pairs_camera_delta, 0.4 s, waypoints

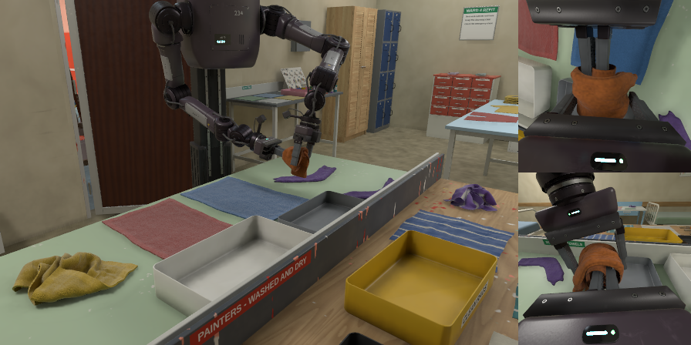R 112 -54 1340, 84 38 -39, -48 21 -85, 4. L 139 -37 1343, -22 96 17, 49 -4 87, 90. Base. Camera 562, 0 -95 -31

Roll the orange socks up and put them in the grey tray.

R: position x=+0 y=+0 z=+0 grip=+1 | L: position x=-1 y=+1 z=+0 rotation rx=-0.2 ry=+0.0 rz=+0.0 grip=-7
